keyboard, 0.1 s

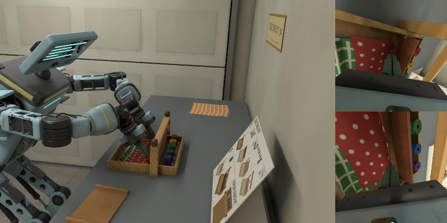R -74 610 1230, 56 82 -6, 82 -57 -10, 2. L -48 609 1404, 57 82 -5, 82 -57 -11, 2. Base. Camera 662, 1 32 95, 100 -3 0

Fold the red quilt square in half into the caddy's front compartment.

R> d2 f3 s1 l1 x1 L> d1 f2 s1 x1
